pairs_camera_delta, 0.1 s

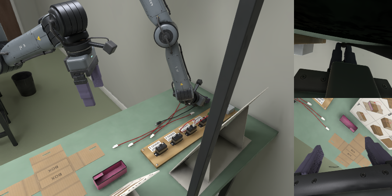R -156 -18 585, 14 82 55, -3 56 -83, 94. L 346 10 1150, 73 10 68, -55 -51 66, 10. Base. Camera 708, 2 -80 -60

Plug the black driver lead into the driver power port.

R: position x=+0 y=+0 z=+0 rotation rx=+0.0 ry=+0.0 rz=+0.2 | L: position x=+1 y=-3 z=-3 grip=-10
